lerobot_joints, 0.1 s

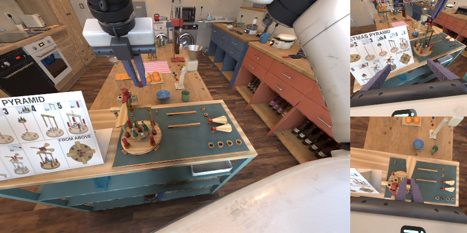R joints 121 14 -94 88 -82 94 87, 503 -42 302, 36 -10 -93, -25 -97 1, 13. L joints -21 43 75 138 -70 97 -8, 305 345 261, 65 -51 -56, -54 -83 12, 128. Torso joints 387. Base. Head -21 47. Camera 145 -27 497, 64 -24 -73, -35 -94 0
{"right_j1.pos": 121.1, "right_j2.pos": 14.4, "right_j3.pos": -94.2, "right_j4.pos": 88.2, "right_j5.pos": -81.7, "right_j6.pos": 94.2, "right_j7.pos": 86.9, "right_grip.pos": 10, "left_j1.pos": -20.9, "left_j2.pos": 43.5, "left_j3.pos": 74.7, "left_j4.pos": 138.0, "left_j5.pos": -69.9, "left_j6.pos": 97.3, "left_j7.pos": -8.2, "left_grip.pos": 100, "t1.pos": 387.5, "forward.pos": 0.0, "left.pos": 0.0, "turn_left.pos": 0.0, "pan.pos": -20.6, "tilt.pos": 46.6}

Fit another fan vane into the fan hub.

{"right_j1.pos": 121.4, "right_j2.pos": 13.8, "right_j3.pos": -93.6, "right_j4.pos": 88.0, "right_j5.pos": -81.5, "right_j6.pos": 94.1, "right_j7.pos": 86.3, "right_grip.pos": 0, "left_j1.pos": -20.9, "left_j2.pos": 43.4, "left_j3.pos": 74.7, "left_j4.pos": 137.9, "left_j5.pos": -69.9, "left_j6.pos": 97.3, "left_j7.pos": -8.2, "left_grip.pos": 100, "t1.pos": 387.5, "forward.pos": 0.0, "left.pos": 0.0, "turn_left.pos": 0.0, "pan.pos": -20.6, "tilt.pos": 46.6}
